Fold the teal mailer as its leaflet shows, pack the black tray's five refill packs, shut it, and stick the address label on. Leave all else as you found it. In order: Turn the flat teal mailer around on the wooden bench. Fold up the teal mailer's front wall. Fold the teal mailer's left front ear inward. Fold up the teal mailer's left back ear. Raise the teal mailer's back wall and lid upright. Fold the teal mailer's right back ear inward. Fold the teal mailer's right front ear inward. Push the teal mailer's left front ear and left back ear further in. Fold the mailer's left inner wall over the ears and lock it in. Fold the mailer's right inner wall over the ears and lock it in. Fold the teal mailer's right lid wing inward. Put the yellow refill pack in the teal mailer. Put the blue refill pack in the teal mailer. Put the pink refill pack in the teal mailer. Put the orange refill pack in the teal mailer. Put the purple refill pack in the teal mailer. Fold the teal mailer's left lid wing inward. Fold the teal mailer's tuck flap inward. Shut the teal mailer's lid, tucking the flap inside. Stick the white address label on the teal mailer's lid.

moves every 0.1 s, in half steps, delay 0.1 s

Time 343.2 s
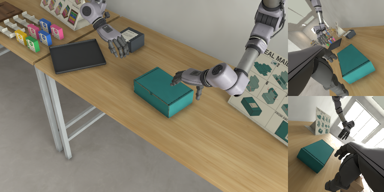C543 R468726572522596481571471436078t515500624i525593625m505593626r485593622l462592608e469625629 L541727509482597519567526431092t515507625i525400626m505400625r484400622l462404606e614661533

hold
hold
R500500500 L500500500
hold
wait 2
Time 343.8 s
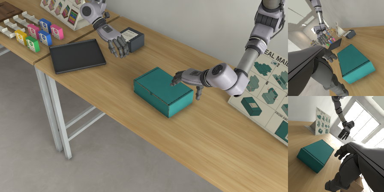C543 R468726572522596480571471436078t515500624i525593625m505593626r485593622l462592608e469625629 L541727509482597519567526431092t515507625i525400626m505400625r484400622l462404606e614661533

Rt500498501i500503501m500501500r500497500
Rt500494500i501507500m500505500r502481495l502489503
Rt500490499i501509500m500510500r504456478l508461497
Rt500490499i501508499m500511500r503453454l511446473
Ri501505499r502471453l507462452
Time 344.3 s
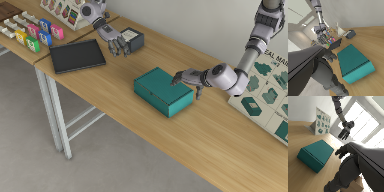C543 R468727572522596480571471436096t515490623i526604625m505604626r489542586l473541592e469625629 L541727509482597519567526431092t515507625i525400626m505400625r484400622l462404606e614661534

Rr500491474l502487459
Rl499502480
Rr500500496l500501494
Rm500501500l500500497
